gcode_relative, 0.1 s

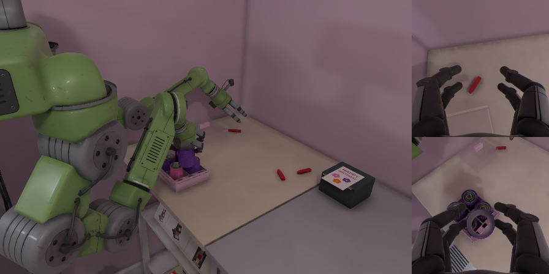R 442 39 148, 46 45 -76, 70 -71 1, 50, tips 18 -33 147, 18 33 147, -18 34 146, -18 -34 147. L 811 224 96, 68 -16 -72, -22 -98 1, 70, tips 18 43 147, 18 -42 146, -18 -43 147, -18 43 146. Base. Camera -31 -724 654, 51 72 -47, 81 -58 1

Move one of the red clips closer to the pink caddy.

T1 G91 G1 X-5.6 Y7.8 Z-0.4 A0.0 B0.0 C0.0 S50.2
T2 G91 G1 X4.0 Y2.1 Z-14.3 A0.0 B0.0 C0.0 S69.9
